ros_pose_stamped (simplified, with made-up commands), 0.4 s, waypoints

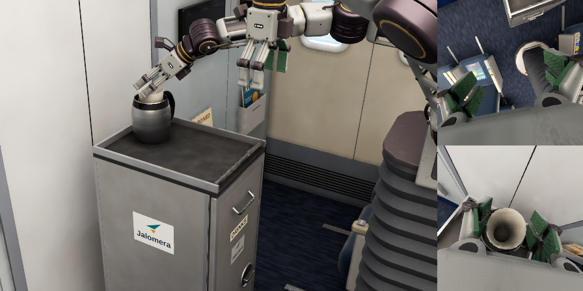R 878 59 1176, 72 16 -68, 21 -98 0, 72. L 434 263 1347, 0 0 -100, 0 -100 0, 112. Camera 49 1181 1710, 41 -78 -47, -88 -48 3
right_pose: {position: {x: 0.8780, y: 0.0591, z: 1.1764}, orientation: {x: -0.911, y: -0.097, z: -0.398, w: 0.044}}
right_gripper: {position: 0.0721}
left_pose: {position: {x: 0.4345, y: 0.2633, z: 1.3472}, orientation: {x: 1.000, y: 0.001, z: -0.001, w: 0.000}}
left_gripper: {position: 0.1120}

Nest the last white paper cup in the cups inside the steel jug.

right_pose: {position: {x: 0.8772, y: 0.0593, z: 1.1743}, orientation: {x: -0.912, y: -0.097, z: -0.397, w: 0.044}}
right_gripper: {position: 0.0985}
left_pose: {position: {x: 0.4348, y: 0.2633, z: 1.3470}, orientation: {x: 1.000, y: 0.001, z: 0.000, w: 0.000}}
